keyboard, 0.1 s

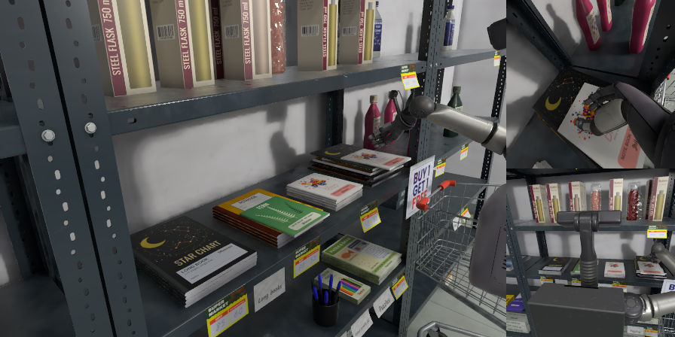R 401 319 1201, -84 48 25, 50 50 71, 27, tips 13 20 104, 18 59 105, 3 59 105, -11 59 102. Base. Camera 459, -2 32 95, 100 5 0

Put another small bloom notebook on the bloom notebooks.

> d16 f2 s9 k6 e8 j3
